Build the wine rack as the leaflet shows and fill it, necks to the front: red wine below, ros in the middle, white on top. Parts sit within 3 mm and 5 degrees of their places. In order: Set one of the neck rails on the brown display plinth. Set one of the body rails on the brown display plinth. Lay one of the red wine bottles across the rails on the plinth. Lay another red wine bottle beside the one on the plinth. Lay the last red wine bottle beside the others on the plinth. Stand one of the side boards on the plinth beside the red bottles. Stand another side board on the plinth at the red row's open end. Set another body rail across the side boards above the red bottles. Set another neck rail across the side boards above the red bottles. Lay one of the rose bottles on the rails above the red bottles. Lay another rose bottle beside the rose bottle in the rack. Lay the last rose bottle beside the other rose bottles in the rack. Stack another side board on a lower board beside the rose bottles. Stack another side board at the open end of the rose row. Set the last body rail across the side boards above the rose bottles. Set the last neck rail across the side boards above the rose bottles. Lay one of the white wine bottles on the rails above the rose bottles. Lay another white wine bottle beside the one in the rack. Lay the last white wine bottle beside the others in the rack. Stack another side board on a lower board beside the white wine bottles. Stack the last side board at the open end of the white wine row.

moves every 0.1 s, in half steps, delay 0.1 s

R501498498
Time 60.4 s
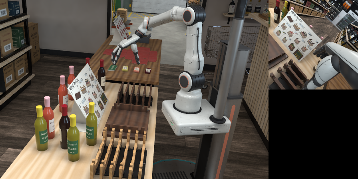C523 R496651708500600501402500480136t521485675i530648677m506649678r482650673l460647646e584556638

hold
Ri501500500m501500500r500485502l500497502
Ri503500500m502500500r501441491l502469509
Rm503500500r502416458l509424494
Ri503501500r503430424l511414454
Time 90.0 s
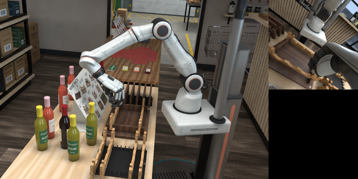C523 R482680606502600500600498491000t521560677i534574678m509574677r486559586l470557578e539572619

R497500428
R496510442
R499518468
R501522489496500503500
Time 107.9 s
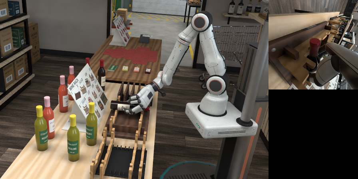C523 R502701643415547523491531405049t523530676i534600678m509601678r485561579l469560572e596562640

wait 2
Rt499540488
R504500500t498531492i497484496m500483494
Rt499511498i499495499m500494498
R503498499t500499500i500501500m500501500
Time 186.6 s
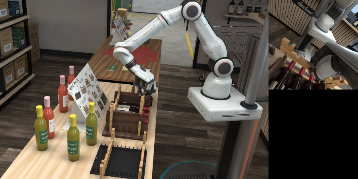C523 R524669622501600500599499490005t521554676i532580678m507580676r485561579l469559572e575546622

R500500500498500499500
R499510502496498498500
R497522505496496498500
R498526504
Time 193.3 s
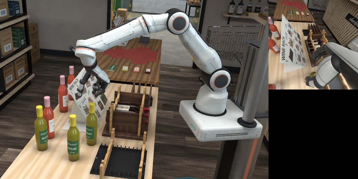C523 R451651578467594504568520571076t521518676i534615678m509615678r486557594l470555584e550551565

R467490499506484505500
R445486494508474506500
R424480490513464509500
R409476489517458511500
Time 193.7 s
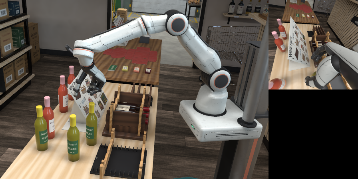C523 R443649577464593504558519579076t521518676i534615678m509615678r486557594l470555584e548553564

R404478490518456514500
R399482495518454514500
R399490499519456512500
R410506509517462511500
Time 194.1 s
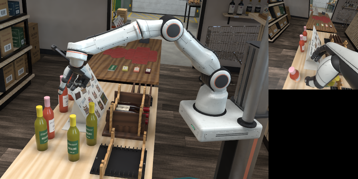C523 R421645575456590503528511596076t521518676i534615678m509615678r486557594l470555584e543559561

R426526516513468509500
R452552514510476507500
R473572509505482507500
R487578504502488505500
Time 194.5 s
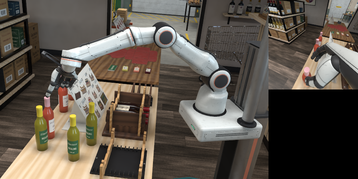C523 R405651577452588501503501600076t521518676i534615678m509615678r486557594l470555584e536567562

R495574502
R497558501501498503500
R497538501
R500516500
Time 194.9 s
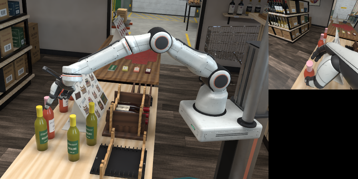C523 R402667577451587499497500600076t521518676i534615678m509615678r486557594l470555584e533573562

hold
R504498502
hold
hold
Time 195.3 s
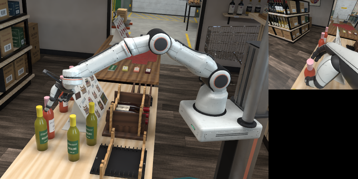C523 R402670577450587499497500600076t521518676i534615678m509615678r486557594l470555584e532574562

hold
hold
R503500499
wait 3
R502516501
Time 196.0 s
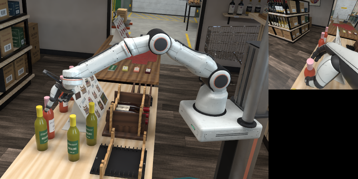C523 R402670577450587499497500600076t521518676i534615678m509615678r486557594l470555584e532574562

R500536500
R497552501
R496554500
R497550501
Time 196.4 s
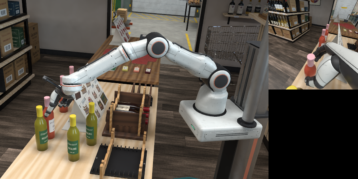C523 R401679577451587499497500600076t521518676i534615678m509615678r486557594l470555584e530578561

R498544499
R498538499
R497536501t500505500i500497500m500497500
R497534501i500499500m500499500
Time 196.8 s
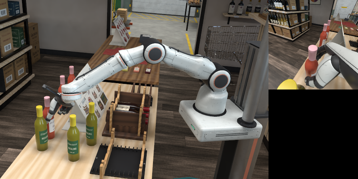C523 R400689577450587499497500600076t521518676i534615678m509615678r486557594l470555584e527585561

R497528501t501514499i500494500m500495499r500501497l500500498
R500514500t500504500i500496500m500496500r500501500l500500501
R502502501t500503500i500496500m500495500r500500501l500500501
R502498501t500501501i500496501m500496501
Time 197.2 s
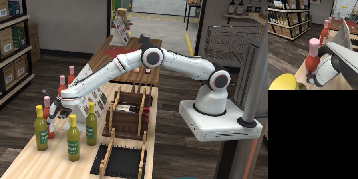C523 R399694577450587499497500600061t522527676i534609678m509610677r486557593l470555584e526590560

Ri500496500m500496500
Rt500503500i500495500m500495500
Rt500504500i500494500m500495500
Rt500499500m500495500
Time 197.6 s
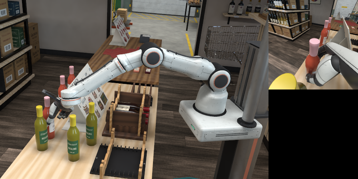C523 R399694577450587499497500600055t522529677i534604678m509605678r486557594l470555585e526590560

Ri500495500m500501500
Rt501515497i499494498m500494498r500500498l501500498
Rt502532493i498488497m500487496r500500496l501500496
Rt503544487i498481495m499480493r500500496
R502494501t503541487r500500496l501501496
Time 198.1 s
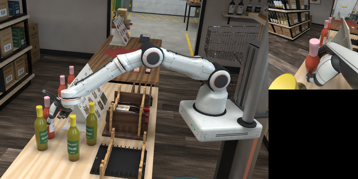C523 R399694577450587499497500600051t522530676i533601678m509603677r486557592l470555583e525590560

R504478502t504541487i498479495m499479493r500500496l501501496
R504458500r500500496
R507430495499502502500r500501496l500501497
R517412484496504503500r500501496l500501497
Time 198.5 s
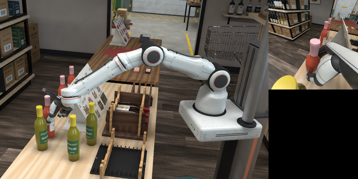C523 R400691577450587499497500600049t521532676i534601678m508603677r486557587l470556578e526587560

R538400470494508503500
R559396461490514502500r500501496l500501497
R578402464486520502500
R593414474482524500500
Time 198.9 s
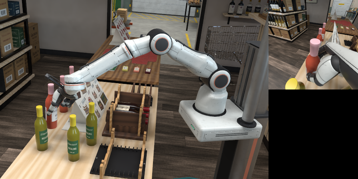C523 R407671571448586498504505600049t521532676i534601678m508603677r486558583l470558575e534571559

R604428500477530497500r499502498l500501499
R605438523471536494500
R593452551467538490500
R580464571463538490500r500502499
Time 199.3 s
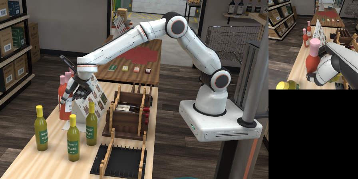C523 R428656570447585495526521594049t521532676i534601678m508603677r486559580l469559573e549553562

R566474582458536489500
R557476586457536491500
R549478584457534496500
R547482583458534498500
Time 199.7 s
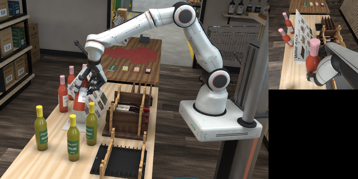C523 R443650585450585484552544573049t521532676i534601678m508603678r486561579l469559573e558544573

R548486577457536500500
R549492571459538501500
R553498563461540502500
R556504556463540501500
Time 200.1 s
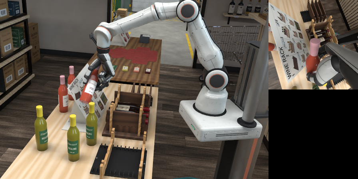C523 R453647601443577473567563539049t521532676i534602678m508603678r486561579l469559573e565540584

R558508553463540501500
R562510550464540499500
R563512548466542500500
R561514547469544499500
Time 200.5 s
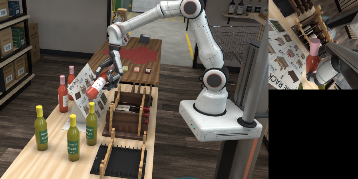C523 R464650613433568471572569497049t522532676i534602678m508603678r486561579l469559573e571538591

R561514547469544499500
R561512547468544501500
R560514545469544504500i497477494
R557516541470544505500
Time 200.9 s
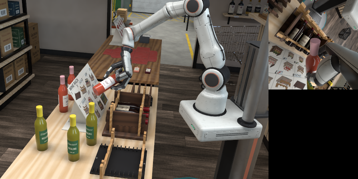C523 R477653625424562480563564456049t522532676i534602678m508603678r486561579l469559573e577537597

R556514536471544508500
R554514530471544508500
R552516525471544508500
R549518523474544511500
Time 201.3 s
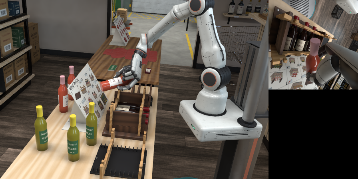C523 R488657634416554495539552424049t523532676i534602678m508603678r486561579l469559573e583536602

R548522520477546510500
R549528519477546509500
R542540515480538508500
R534550513486530506500
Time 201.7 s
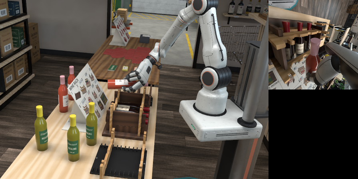C523 R498662640414549515505537407049t523532676i534602678m508603678r486561579l469559573e588536605

R520546506494518503500
R507534499
R503518495t500540487
R502504496
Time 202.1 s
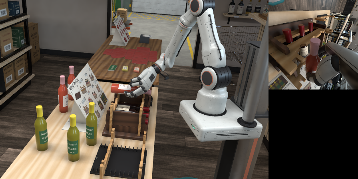C523 R503673643415547525490531405049t524532676i534602678m508603678r486561579l469559573e586539612

hold
hold
hold
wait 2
R499496497
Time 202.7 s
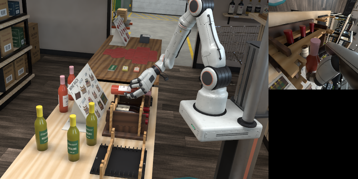C523 R503674643416548524490531406049t523532676i534602678m508603678r486561579l469559573e586539612

hold
hold
hold
R505506503499498502500
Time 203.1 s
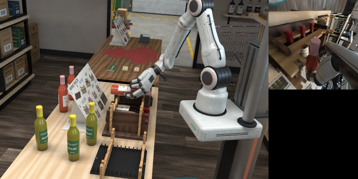C523 R502674643416548524490531406049t523532676i534602678m508603678r486561579l469559573e585539612

R506518505500498504500
R503522506
R502520501t500540487m500479493
R503516499500500500500
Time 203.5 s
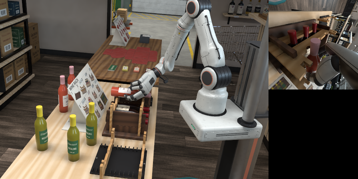C523 R503678644414546523491531405049t523532676i534602678m508603678r486561579l469559573e584542617

R504514497
R503506499
hold
hold
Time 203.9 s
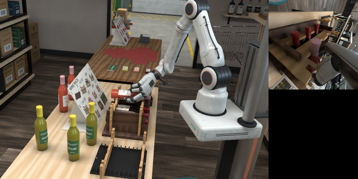C523 R503681644415546523491531405049t522532676i534602678m509603678r486561579l469559573e582544619

R501498498t500531492i498483496m500484495
Rt500511498i499494499m500494499
R501498498t500499500i500501500m500501500
Rt500499500i500501500
Rt500499500i500502500m500502500
Rt499499500i500502500m500502500
